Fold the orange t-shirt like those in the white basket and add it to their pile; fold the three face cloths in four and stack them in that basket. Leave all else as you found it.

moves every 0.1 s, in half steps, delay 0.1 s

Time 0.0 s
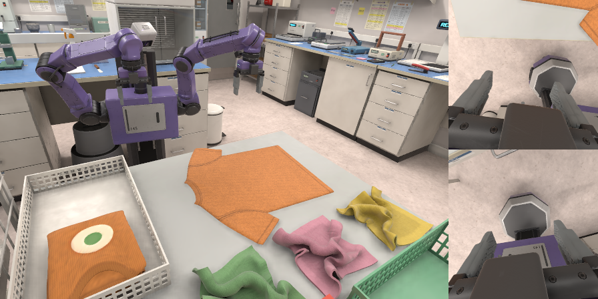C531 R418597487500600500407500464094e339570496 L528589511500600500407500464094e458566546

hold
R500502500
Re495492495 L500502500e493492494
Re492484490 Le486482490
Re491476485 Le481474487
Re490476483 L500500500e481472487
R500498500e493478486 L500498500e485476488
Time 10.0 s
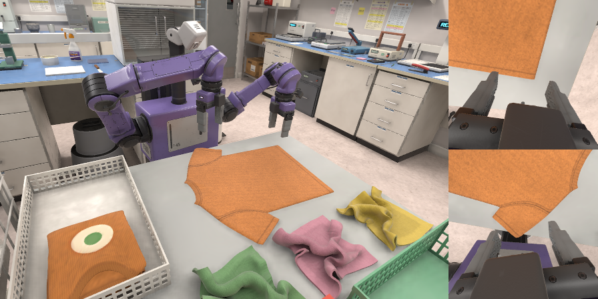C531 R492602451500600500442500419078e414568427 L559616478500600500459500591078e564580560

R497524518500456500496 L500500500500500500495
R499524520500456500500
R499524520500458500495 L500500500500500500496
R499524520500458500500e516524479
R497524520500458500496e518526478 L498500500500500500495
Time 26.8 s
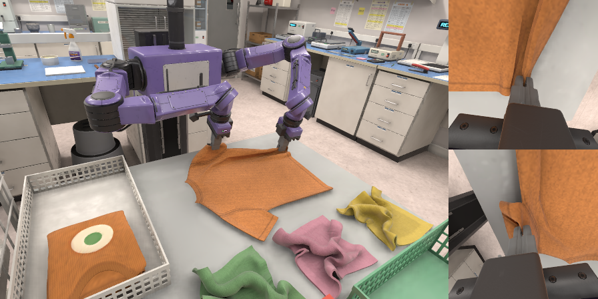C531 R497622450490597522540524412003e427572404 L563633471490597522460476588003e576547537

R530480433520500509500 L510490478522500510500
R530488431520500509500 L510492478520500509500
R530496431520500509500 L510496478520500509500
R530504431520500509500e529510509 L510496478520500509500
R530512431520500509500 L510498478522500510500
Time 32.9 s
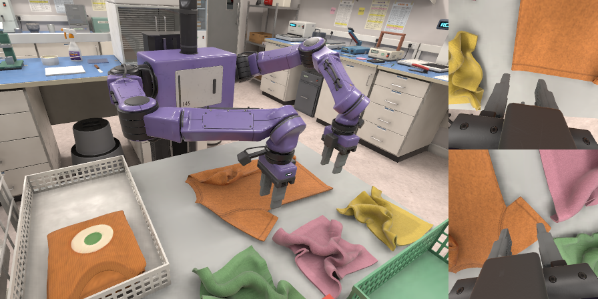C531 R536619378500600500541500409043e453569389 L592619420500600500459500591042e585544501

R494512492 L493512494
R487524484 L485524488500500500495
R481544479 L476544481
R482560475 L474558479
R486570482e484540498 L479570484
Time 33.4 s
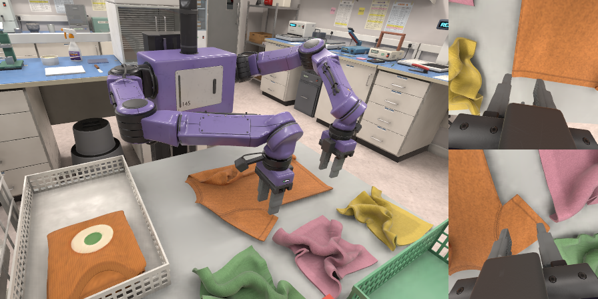C531 R534623376500600500541500409043e452570388 L589623418499600500459500591037e584545499

R493572488 L488572491
R497562497 L494564499
R498548500 L498548501
R500530502 L500528500
hold
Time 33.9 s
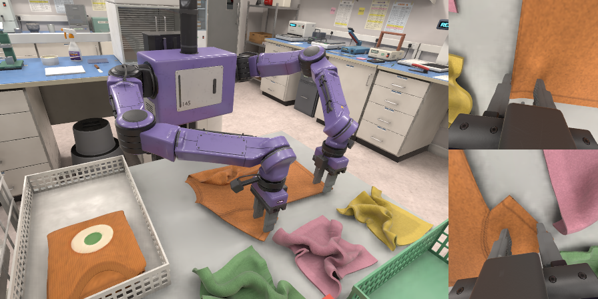C531 R533636374500600500541500409043e450577388 L587636417499600500459500591037e584550495

L500504500
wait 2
R500500500
R500502500 L500502500
R500504500 L500506500
R500508500 L500508500
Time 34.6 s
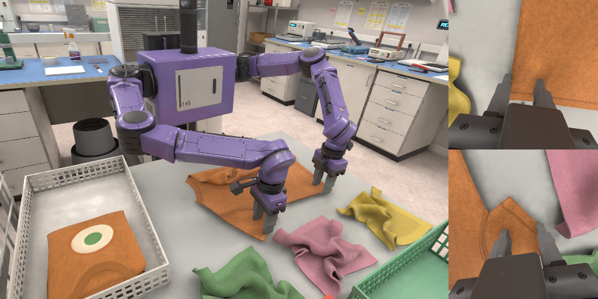C531 R533638374500600500541500409043e450578388 L587638416500600500459500591037e584551494

R500508500 L500508500
R500508500 L500508500500500500497
R500508500 L500508500500500500508
L500508500
R500506502
R497506503 L500508502
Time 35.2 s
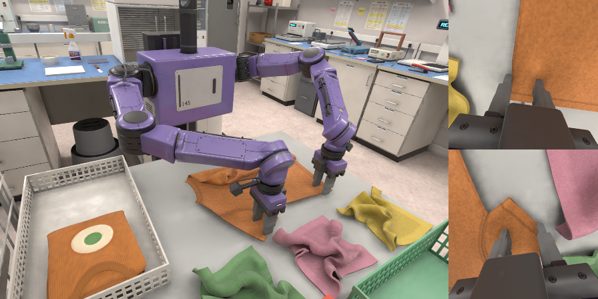C531 R533638374500600499541500409043e450578388 L587638417500600500459500591035e584552494

R497508505502500500495 L499508504500500500496
R496508507 L497508505
R496506507502500500494 L496506507500500500492
R496506507
R496508507500500500495 L499508506500500500497
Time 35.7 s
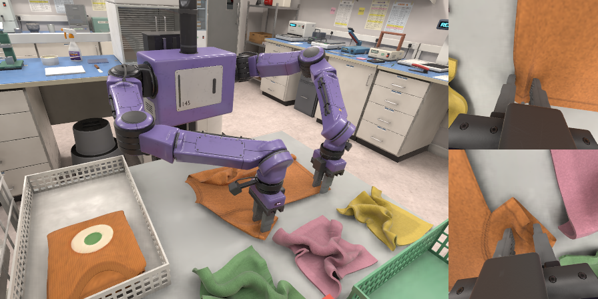C531 R532638375500600500541500409032e449578388 L587638417500600500459500591025e584551495

R496508509 L498508508
R496506509500500500495 L498506508500500500497
R496506509 L496506507
R496506507502500500494 L498508508502500500497
R496506509
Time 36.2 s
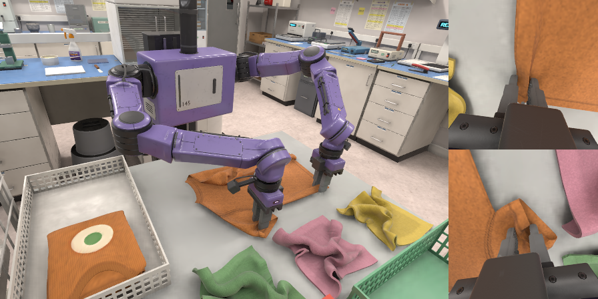C531 R531638376501600499541499409016e448578387 L587638418500600500459500591016e584550496

R496508509502500500496 L498508510502500500495
R495506511 L495506513
R498506510501500502494 L495508511500500500494
R498508510501500502494 L496508509500500500494
L499508506
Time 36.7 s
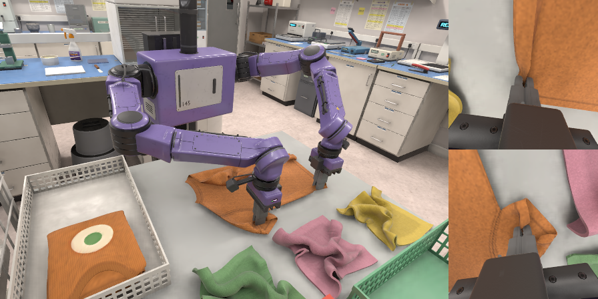C531 R531638378500600500541500409003e447577387 L586638419500600499459501591005e585550496

R499506504
hold
hold
L499506506
hold
L499508506
hold
hold
R499508504
hold
R499506504
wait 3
R500508502 L499506504
hold
L499508504
R499506504
hold
hold
R500508502
hold
R500506502
hold
hold
R500508502
L499506504
hold
R500506502 L499508504
hold
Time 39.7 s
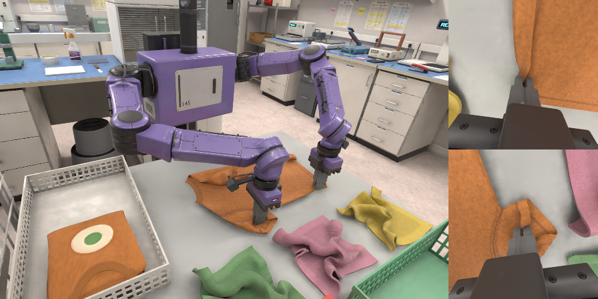C531 R531638378500600500541500409003e448577387 L586638420501600499459501591005e585550497

hold
hold
R500508502
hold
R500506502
hold
hold
R500508502
hold
hold
R500506502
hold
hold
R500508502
L499506504
hold
R500506502 L499508504
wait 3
R500508502
hold
hold
R500506502
hold
hold
R499492506497500497500 L499502506498500500500
R496476507491500496500 L499496506492500498500
R494454515484500492495 L498490510485500494500
R490438522478500490500e468468488 L497482512480500491500
R485434535476500490500e462466488 L494478515476500490500
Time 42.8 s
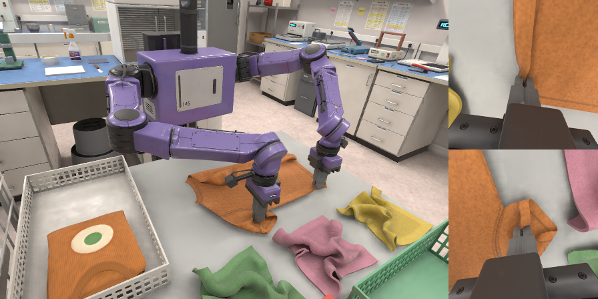C531 R530635379502600496541495409003e445575386 L586638420502600495459505591005e586548500

R480438545474500489500e466466489 L492476516476500490500e513480555
R476448552476500490500e470468490 L491478518476500490500
R473458557476500490500 L491482520476500490500
R471464563478500490500 L490482522476500490500
R469472566478500490500 L490486524478500490500
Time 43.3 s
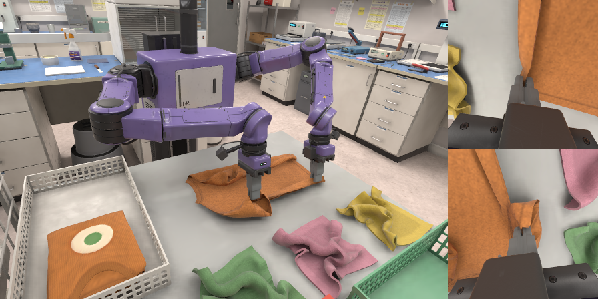C531 R526623388511597478540476412003e438568384 L584633424510597479460524588004e588544511

R468484568478500490500e490476499 L488490524478500490500
R468496568476500490500e501484502 L490494524476500490500
R470506569475500492500e510488502 L490496524476500490500
R470512569476500490500 L490498524476500490500
R471526565476500490500 L490502522474500489500
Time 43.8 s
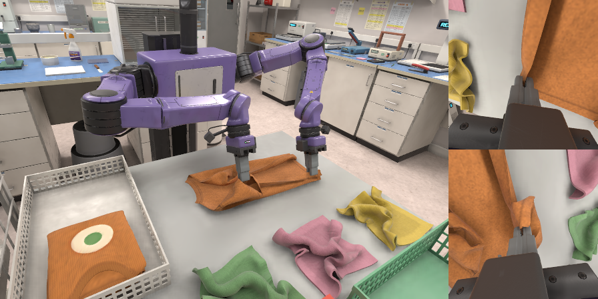C531 R520620402518591462538458417003e436563383 L582631429517591462462541583004e590543522

R473538557474500489500 L491508520474500487500
R480552546472500489500e547508510 L492514516472500487500
R484558537474500489500e552518513 L493516513472500489500
R489556526478500490500e545526511 L496516509476500490500
R494544515484500492500 L497512505481500493500
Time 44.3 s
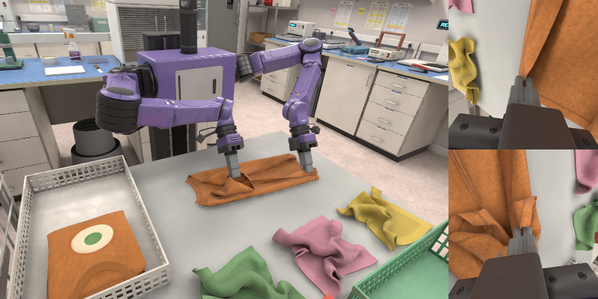C531 R515628413525580446534440427003e444563385 L580633433525581446466559573004e592549532

R496528507489500495500 L500508502489500495500
hold
hold
hold
hold
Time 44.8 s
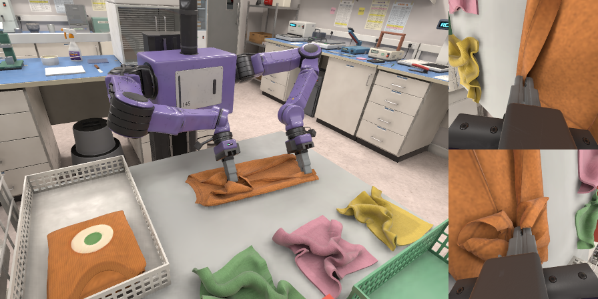C531 R514634415527575439531434432003e448566387 L580635433527575440469566568004e593554535

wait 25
R500498500500500498520 L500496500500500500518
R500496500 L500494500
R500494500
R500496500500500500500
R499498504501500502500 L498500501508500502500
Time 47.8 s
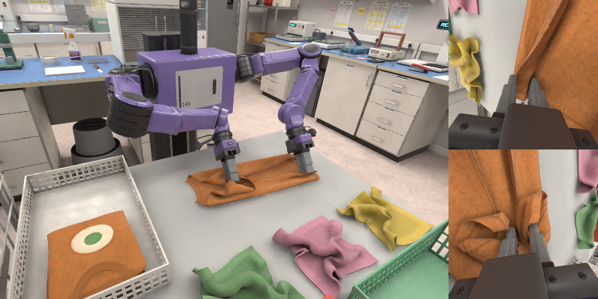C531 R514633415528575440531433432023e448565387 L580634433527575440469566568022e592554535

R496500507503500503500 L497500503515500506500
R495494511507500504500 L497498505526500511500
R493488513509500504500 L496496509533500515500
R495480511509500504500 L493494511539502516500
R496476509511500505500 L492494515541502517500
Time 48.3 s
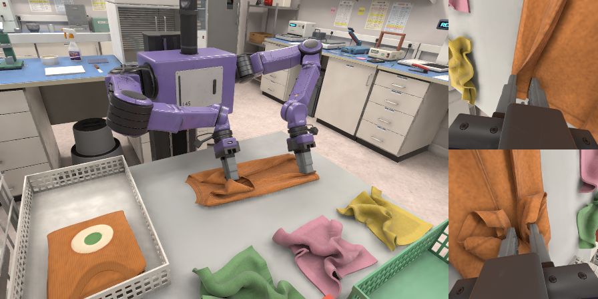C531 R513632417526578443532437429023e447564386 L580634434522585452465553577022e591546530

R499470506516498508500 L491496518541500517500e488464460
R499466504522496512503e468494490 L488500524541500519500
R500460500529492518500e463496491 L484502531539500518500
R500456498532490521505e461496490 L482502537539500518500
R501458494534486521500 L483500533535494517500
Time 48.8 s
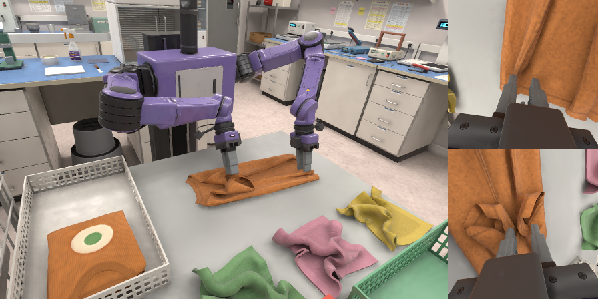C531 R513626418522585452538448423026e443562385 L578634438512596475461527588022e589541524

R503462495534484521504 L483498525531488516506
R508470492532478521500 L484490513522478512500
R517474490529474518503 L483482504513470507511
R524478486527470517500 L478470496507464504500
R529482485527470517504e510520501 L471458491505462503505
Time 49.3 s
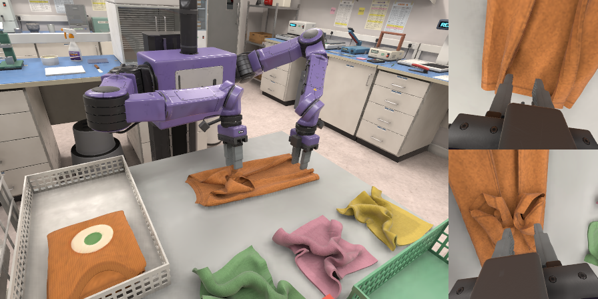C531 R514619416512596476554473420035e437562384 L574632443503600495450506587033e587538518

R536484482527468517500 L466448487505462503500
R538490481527470517500 L463442484505462503500
R536492480521474514500 L467446485505468503500
R528496487516480510500 L472456489503474503500
R517498492509488504500 L481474493
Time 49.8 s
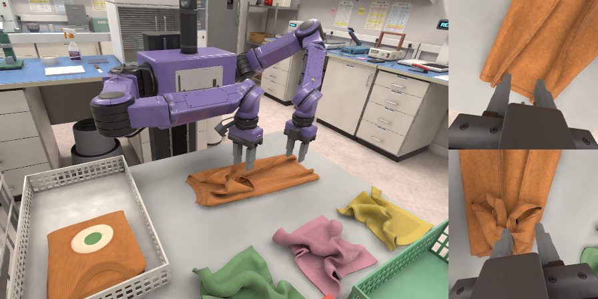C531 R521616413502600496572495431039e441565384 L568622440501600499429502570038e582530514

R509500496
R502500499 L496496499
hold
hold
hold
B500500505
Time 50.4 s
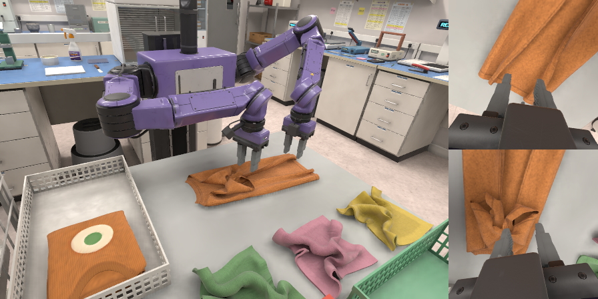C531 R523615412501600500576500435039e443565385 L565619439500600500424500565038e580527513

B500500519
R502500500 B500500538
L503500503 B500500553
B500500559
B500500556
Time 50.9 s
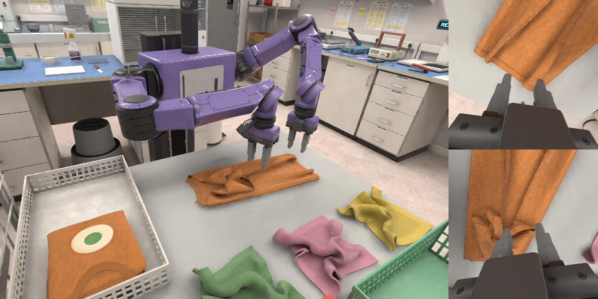C531 R534615419501600500583500444039e455565384 L572619452500600500417500556038e579527524

B500500544
B500500525
hold
R497500497
L499500498
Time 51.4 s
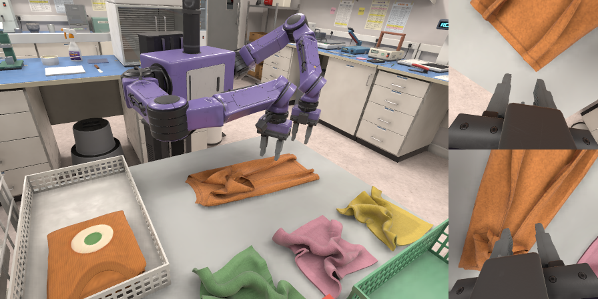C531 R543615428500600500589500454039e471565384 L578619464500600500412500547038e575527540

hold
hold
hold
hold
R510502501502494500500 L496502499498494500500
R522506502502486500500 L494504499498486500500
